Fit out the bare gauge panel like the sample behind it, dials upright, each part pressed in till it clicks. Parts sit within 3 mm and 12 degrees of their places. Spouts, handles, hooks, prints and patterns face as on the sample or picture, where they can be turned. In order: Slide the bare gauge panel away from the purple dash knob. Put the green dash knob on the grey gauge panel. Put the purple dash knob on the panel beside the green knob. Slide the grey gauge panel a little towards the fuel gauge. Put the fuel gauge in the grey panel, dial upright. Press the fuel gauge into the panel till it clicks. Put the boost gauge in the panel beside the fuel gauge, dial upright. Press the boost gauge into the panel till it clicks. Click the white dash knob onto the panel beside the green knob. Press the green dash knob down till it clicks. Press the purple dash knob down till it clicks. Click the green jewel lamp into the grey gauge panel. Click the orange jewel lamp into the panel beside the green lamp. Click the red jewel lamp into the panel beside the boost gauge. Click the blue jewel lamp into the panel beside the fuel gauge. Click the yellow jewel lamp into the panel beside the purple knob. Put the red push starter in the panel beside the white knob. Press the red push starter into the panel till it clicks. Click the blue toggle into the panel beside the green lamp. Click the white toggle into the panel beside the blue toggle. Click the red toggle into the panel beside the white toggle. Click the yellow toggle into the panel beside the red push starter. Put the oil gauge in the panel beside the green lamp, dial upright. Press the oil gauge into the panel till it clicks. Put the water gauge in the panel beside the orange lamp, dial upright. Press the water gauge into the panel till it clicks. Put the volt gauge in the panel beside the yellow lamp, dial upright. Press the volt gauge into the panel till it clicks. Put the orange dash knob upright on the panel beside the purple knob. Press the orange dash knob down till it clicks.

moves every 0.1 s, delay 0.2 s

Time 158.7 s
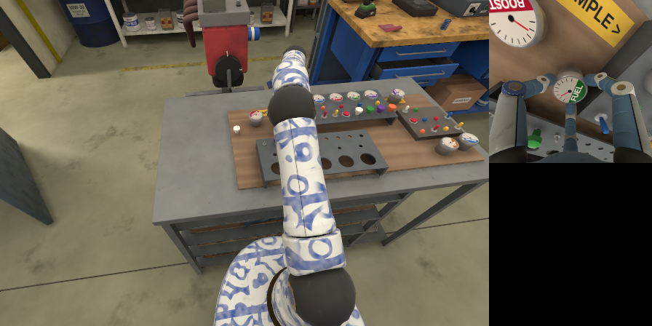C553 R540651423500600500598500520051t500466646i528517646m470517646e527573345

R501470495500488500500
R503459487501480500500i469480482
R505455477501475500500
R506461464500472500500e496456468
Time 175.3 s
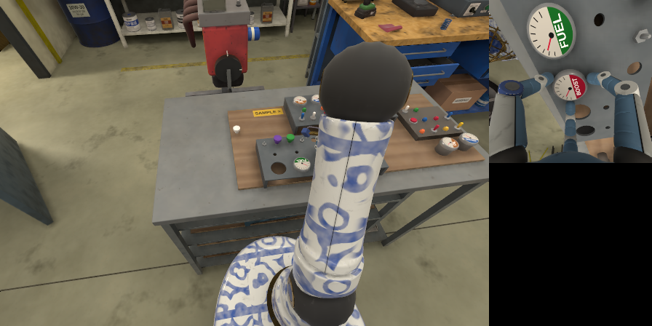C553 R571644371501600501561499579060t500462646i532519646m467519646e538536311

hold
hold
hold
Rt500505500i496497500m504497500
R500500500t500510500i491494500m509494500
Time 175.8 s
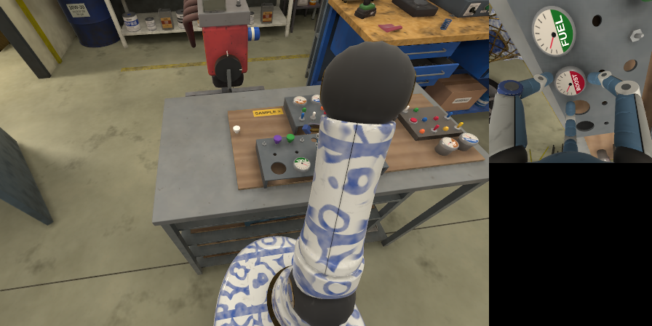C553 R571643370501600500561499579062t500461646i533520646m467519646e538536310

Rt500511500i490494500m510494500
Rt500502499i496498499m504498499
Rt500511497i486492495m514492495
Rt500503500i498499500m503499500
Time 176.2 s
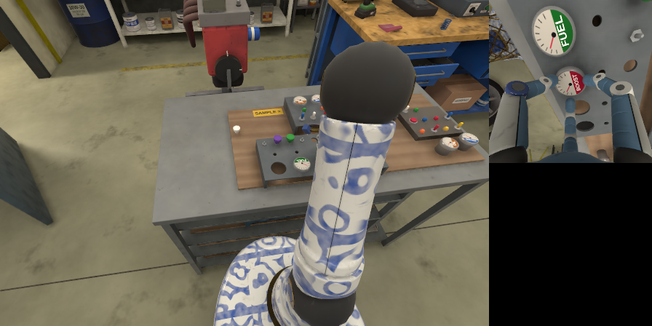C553 R571643370501600500561499579042t500470646i525514646m475514646e538536310

Rt500507498i491495497m509495497
Rt500497502i504502503m496502503
R500500500t500504500i495497499m505497499
Rt500512496i486492493m514492493
R500501500t500499501i503502501m497502501
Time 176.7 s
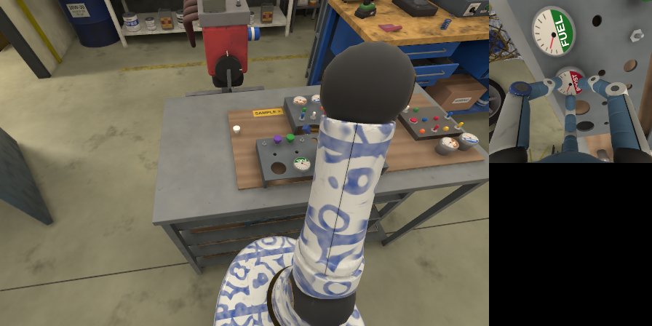C553 R571643370501600500561499579030t500475646i519511645m481511645e538536310

hold
R500502500
R500504500t500496501
R500506500
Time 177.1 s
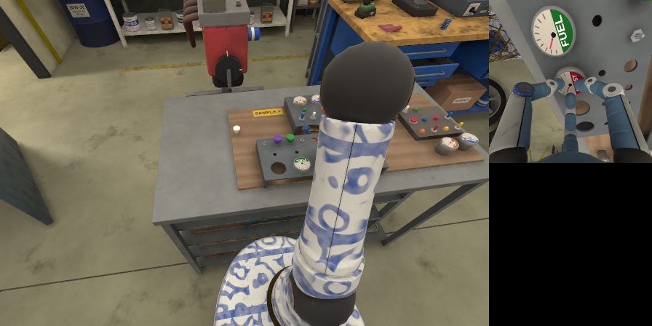C553 R571643371501600501561499579030t500476646i519511645m481511645e538536310

R500508500499500501500i502501501m498501501
R500509500
Rt500498501
R500509499500500500500i503501502m497502502
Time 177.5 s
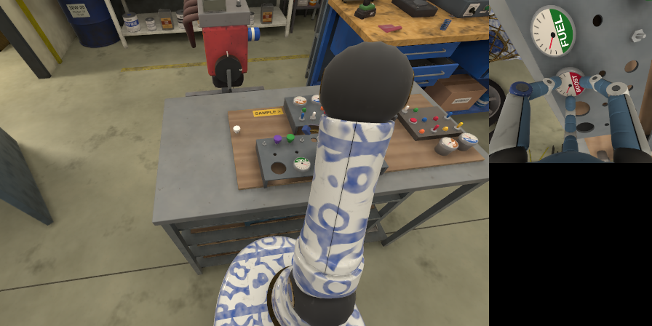C553 R571644371500600500561500580033t500475646i521512646m479512645e539536312

hold
Rt500498502
Rt500496502i505502502m496503503
R497501502m495503503
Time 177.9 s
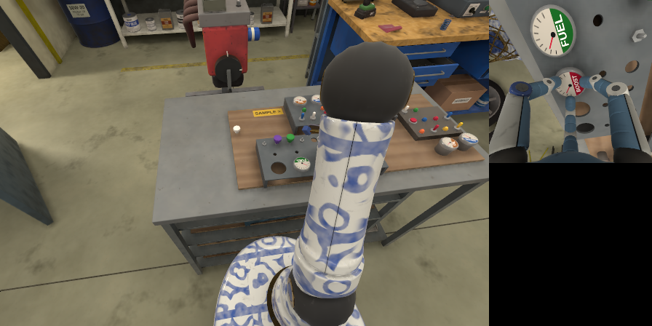C553 R571644371500600501561500580033t500475646i521512646m479512645e539536311

R492489505t500495502i506502502
R480482513t500499500m495503502
R466482522t500501499i499500499m500500499
R457489529m502499499
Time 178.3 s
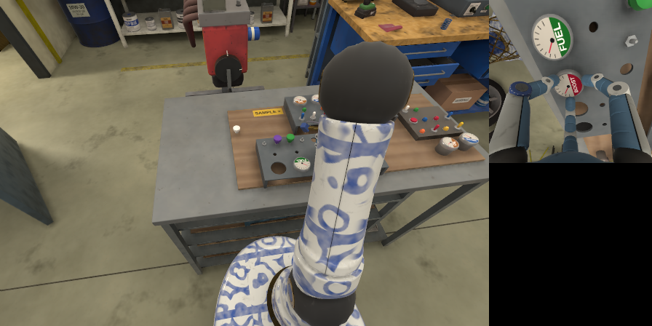C553 R564639375500600500561500579043t500471647i526514648m474515648e537536310

R454495530
R453498530m502499499
R454499530500501500500e479513517
R454500531
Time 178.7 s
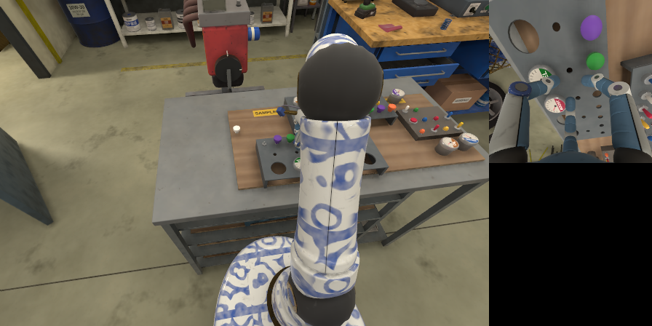C553 R544637387500600500561500579039t500473647i524514646m476514647e530539314

R453500530
R454500530
R454500530
R454502530
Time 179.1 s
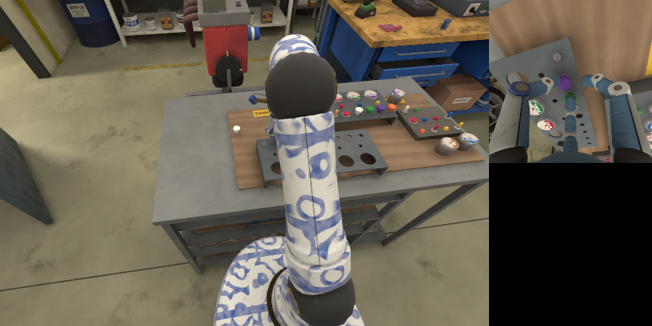C553 R527637398500600500561500579039t500473647i524514646m477513646e521546322

R454505530
R455511530500501501500
R458518528
R468525522
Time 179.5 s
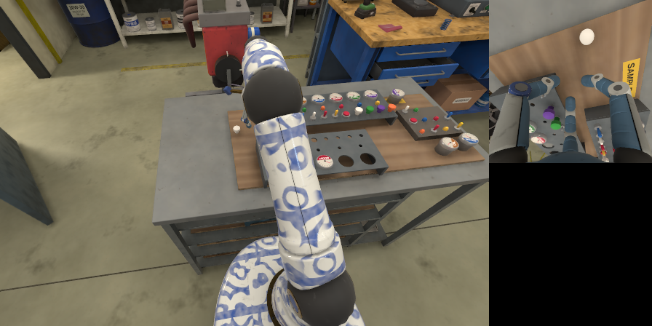C553 R506639411500600499562501579039t500473647i524514646m477513646e513559332

R480531514
R491526507
R498513503
R500503501
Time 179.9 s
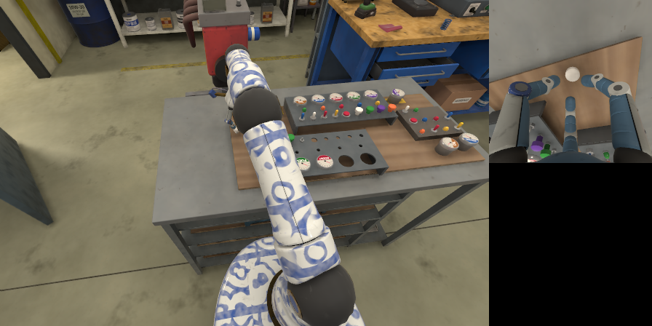C553 R496651418500600499562501578039t500473647i524514646m477513646e509572339

hold
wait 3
R501500500
hold
hold
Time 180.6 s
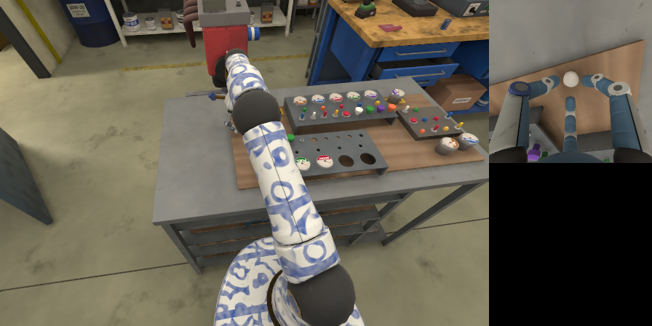C553 R496652418500600500562500579039t500473647i524514646m477513646e509572339

hold
R499504500
R497509501
R497513501
R499512501
R500507500
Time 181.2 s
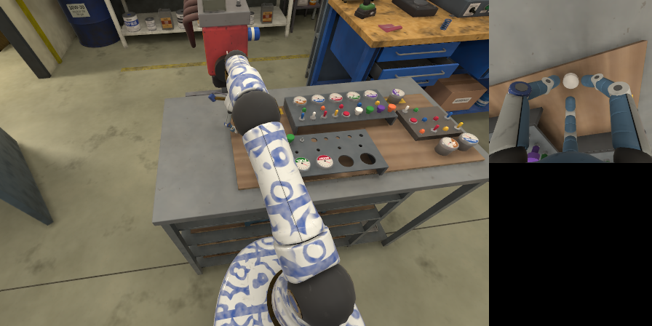C553 R495655418500600500562500579039t500473647i524514646m477513646e509574340

hold
hold
hold
Rt500505500i496498500m504498500
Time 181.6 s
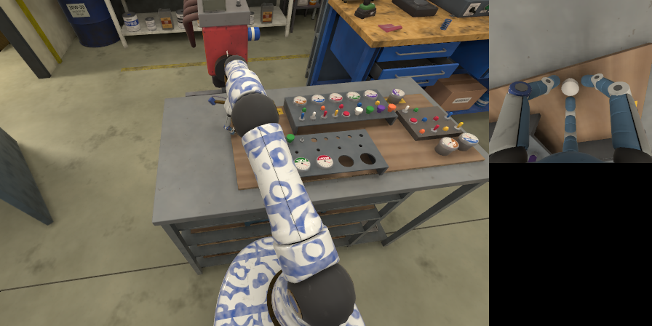C553 R495657418500600500562500579039t500473647i524514646m477513646e509575340

hold
Rt500505500i496498500m504498500
Rt500505500i496498500m504498500
Rt500505500i496498500m504498500
Rt500505500i496498500m504498500
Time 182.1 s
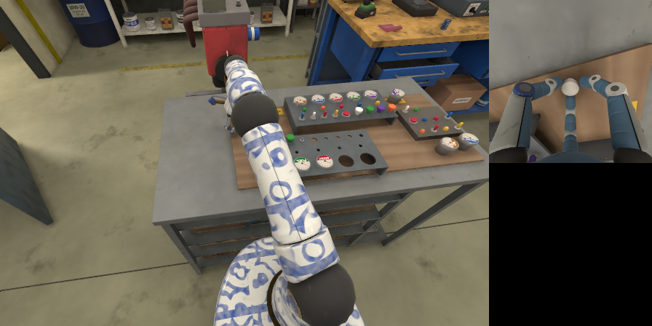C553 R495657418500600500562500579027t500479647i519511647m482511647e509575340

Rt500501500i499499500m501500500
Rt500508496i490494495m510494495
Rt500516492i480488488m520488488
Rt500521488i473484482m526484482
R501492500i475485483m525485483
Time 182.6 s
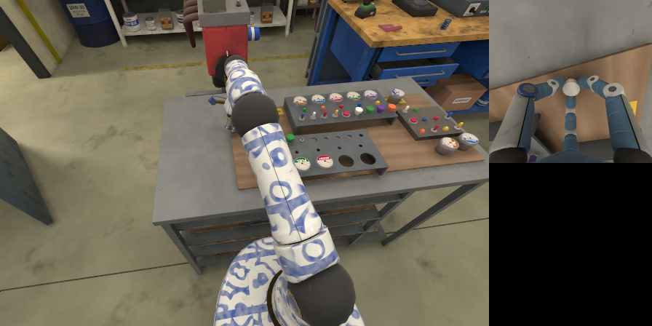C553 R495657418500600500562500579024t500481647i518511647m483510646e509575340

R503477499i475485484
R510464496
R521457491
R532460487
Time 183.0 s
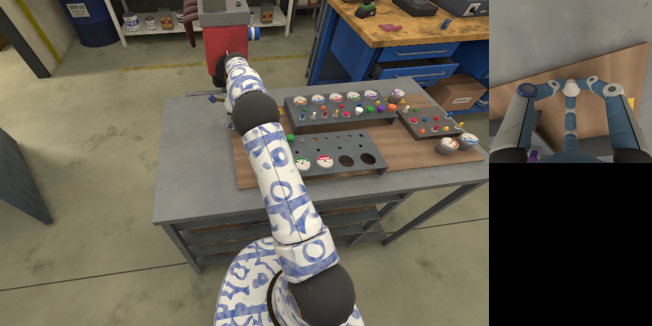C553 R497648418500600500562500579022t500483646i517510646m484510646e510570339

R541470483
R547481481500500499500
R550490480
R552495479
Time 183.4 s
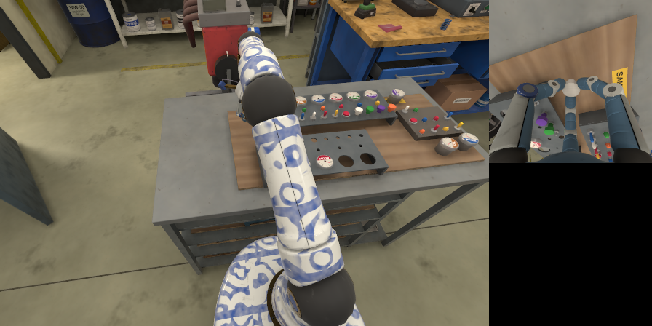C553 R514635411500600500562500578022t500483646i517510646m484510646e517556331

R553498479e516482487
R552501479
R551503479
R548505481
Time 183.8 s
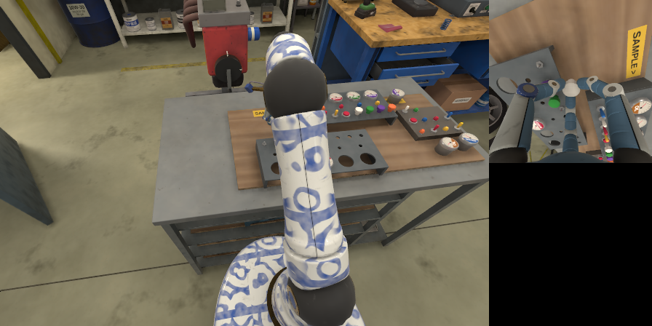C553 R534634404500600501562500578022t500483646i517510646m484510646e525548325

R543510483
R530511488500501500500
R514508495
R503504499
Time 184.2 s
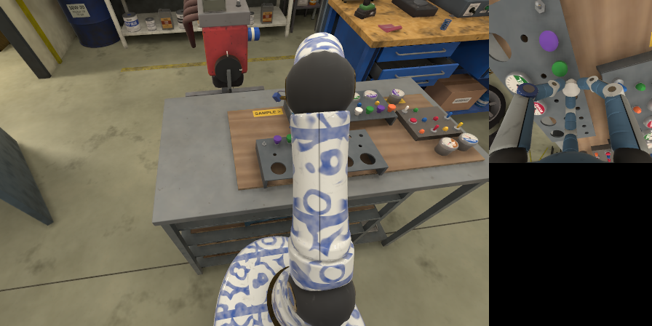C553 R554637396500600500562500578022t500483646i517510646m484510646e532545323

hold
R500501500
hold
hold
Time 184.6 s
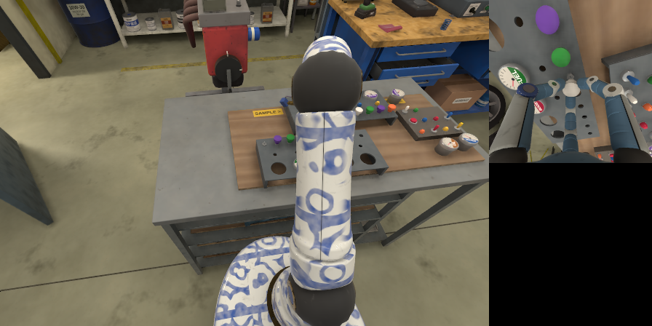C553 R556639395500600500563500578022t500483646i517510646m484510646e532545323

hold
R499503499t500529482i465480472m536479470
R498507499t500536474i458476459m542476457
R498509499t500536473i458476458m543475456
R499509499
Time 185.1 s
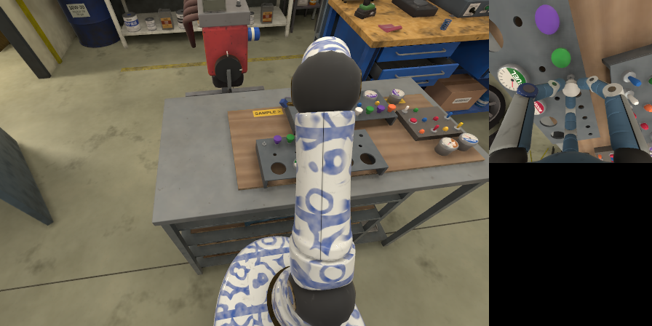C553 R555641395500600500563500578021t500483646i516510645m484510646e532545324

R500508500
R501506500
R501507500
R501509500
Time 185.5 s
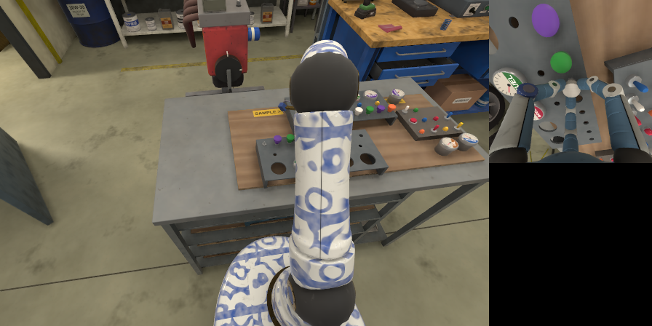C553 R555643395500600501563500578020t500484645i516510645m484510645e532546325

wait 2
R500510500
R500511500
hold
R501511500
hold
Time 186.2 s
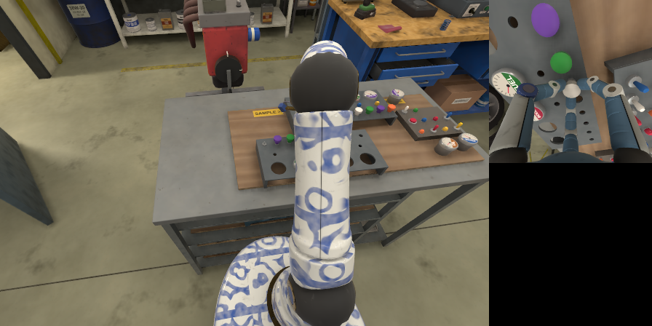C553 R555644395500600501563499578020t500484645i516510645m484510645e532546325

hold
R501513500
R500514500
Ri458475459m542475458
R501513500
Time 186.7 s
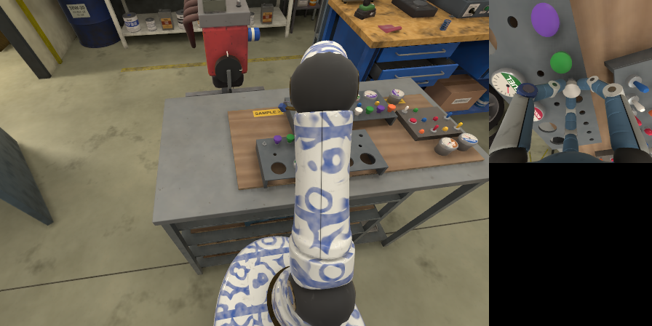C553 R555644395500600501563499578020t500484644i516510645m484510645e532546325

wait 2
R501510500t500520489i475485484m525485484
R501506500t500501500i499500500m501500500
R501503500t500499500i500500501m500500501
R501501500t500499500i500501500m499501500
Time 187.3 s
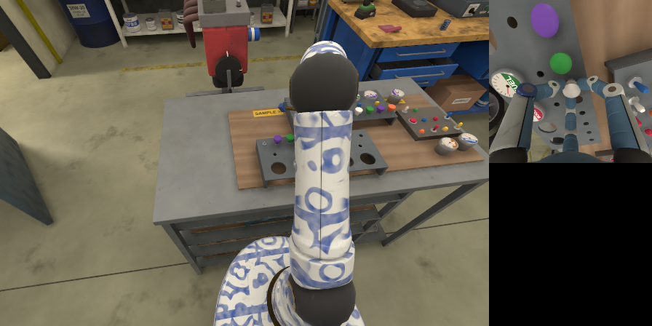C553 R555644395500600501563499578023t500482645i518511645m483510645e532546325

R501499500t500499500i500500499m499500500
R500495500t500498499i501501499m499501499
R495483499t500497499i502501499m498501499
R488474499500499500500i502501500
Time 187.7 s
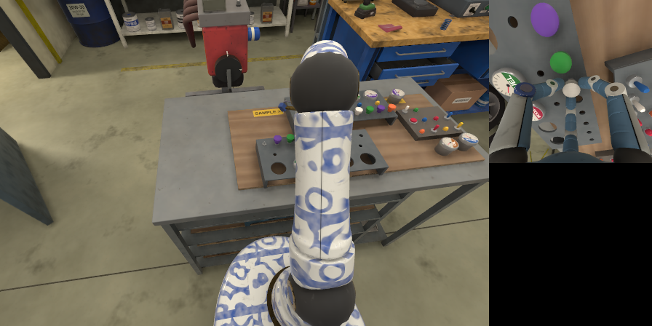C553 R555643395500600500563500578027t500480645i519512645m482511646e532546324

R476482498t500498500i501501500m498501500
R469496497500499500500t500497501i502501501m497501501
R478502498t500497502
R493502499t500497502i502501501m497501501
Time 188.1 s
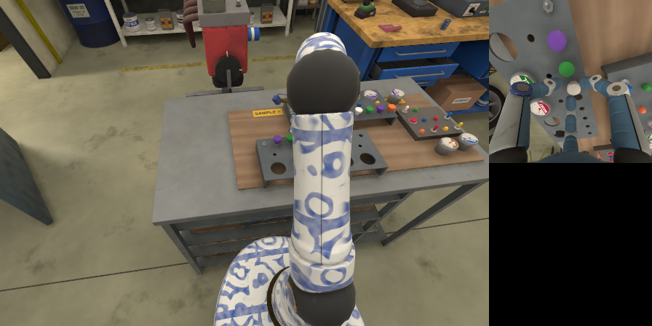C553 R545636394500600501562499579033t500476645i521513645m479513645e529543320

Rt500498501m498501501
R500501500
Rt500499500
hold
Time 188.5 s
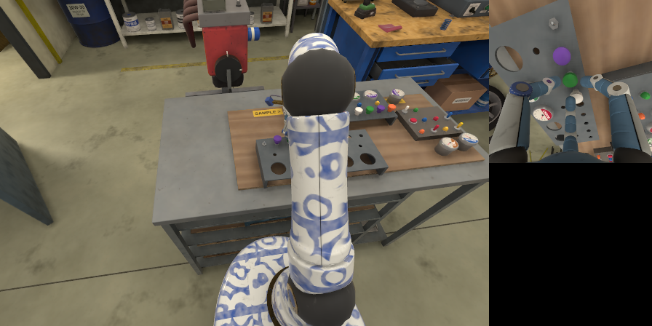C553 R544637394500600500562500579037t500474646i523513646m477513646e528543320

Rt500502500i499499500m502499500
Rt500508500i494496500m507496500
R500501500t500511500i491494500m510494500
Rt500511500i491494500m510494500
Rt500505500i495497500m505497500
Rt500510495i487493493m513492492
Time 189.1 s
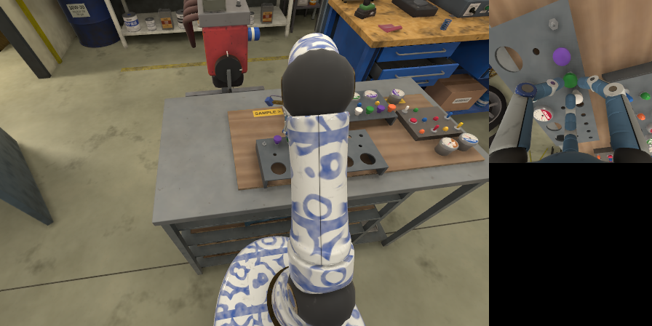C553 R544637394500600500562500579019t500484646i516509646m485509647e528543320

Rt500501500i499500500m502499500
Rt500502501i498499501m502499501
hold
Rt500512494i485491491m515491491
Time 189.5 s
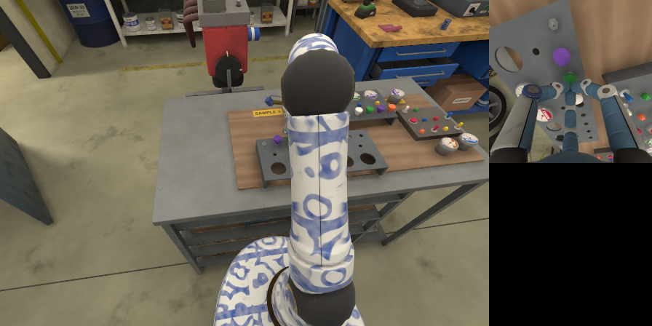C553 R544637394500600500562500579007t500488646i510506645m491505645e528543320

Rt500501500i499500500m500500501
Rt500498501m498501501
R500501500i503502503
Rm498501501
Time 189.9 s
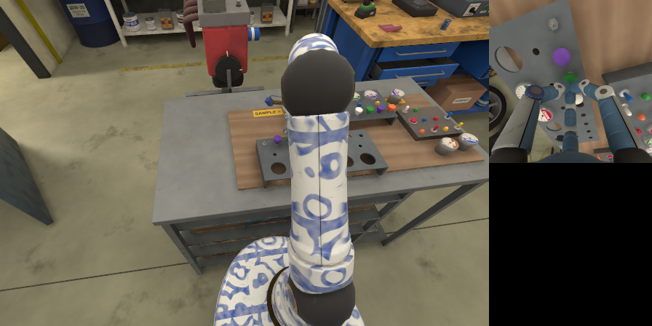C553 R544637394500600500562500579003t500490646i508505645m492504646e528543320

hold
R500501500
R500502500
R500505500
R499508500
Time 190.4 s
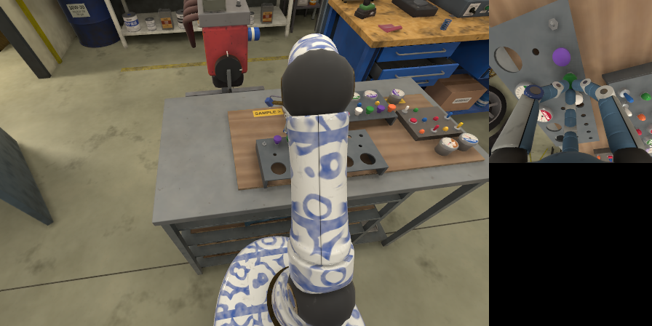C553 R544638394500600500562500579006t500489646i510506647m491505647e528543320

R499510500
R499512500
R499513500
hold
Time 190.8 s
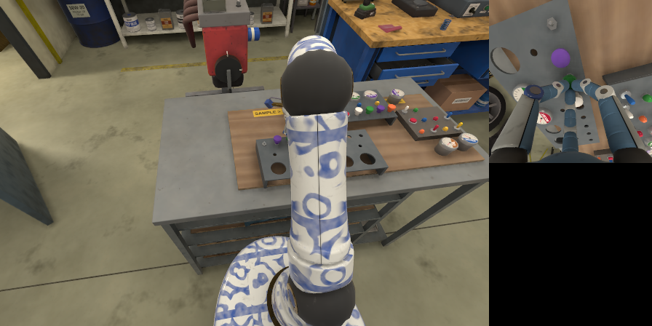C553 R544640394500600501562499579006t500489646i510505646m490505646e528544321

Rm500501501
hold
R498509499
R493499499498499500500t500500501i500501501m501501501
R485488498m501501501
R474489497500498500500
